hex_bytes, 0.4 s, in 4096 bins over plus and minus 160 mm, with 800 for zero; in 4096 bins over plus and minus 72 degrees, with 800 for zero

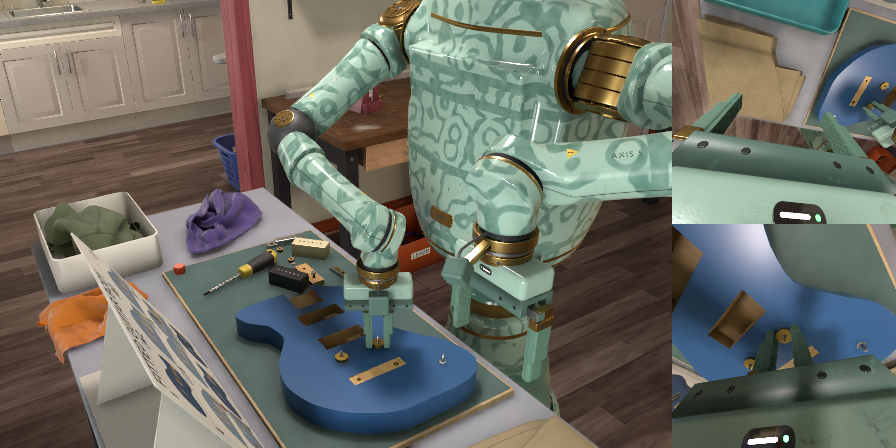R 50 667 900, -1 100 0, 100 1 -2, 19. L 172 469 623, 0 100 1, -50 -1 87, 110. Base. Camera 733, -1 44 90, 100 3 0

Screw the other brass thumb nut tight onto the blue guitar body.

7FE80380180480AAA8DA1800800800800800800000800800800
